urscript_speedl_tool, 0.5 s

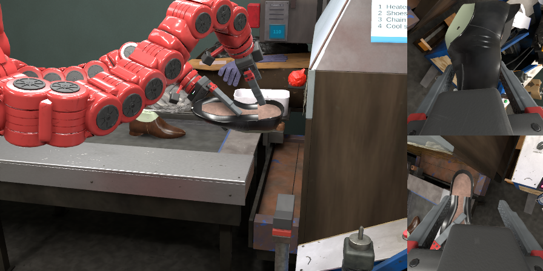R 135 343 1191, 37 81 45, 4 47 -88, 80. L 69 461 1291, 72 62 -31, 41 -74 -54, 69. Camera 727, -1 37 93, 100 2 0

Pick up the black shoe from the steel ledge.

speedl(in_tool([0.000, -0.001, 0.000, 0.00, 0.00, 0.00]), a=5) # right
rq_move(0) # right
speedl(in_tool([-0.015, 0.122, 0.068, -0.15, -0.04, -0.14]), a=5) # left
rq_move(61) # left
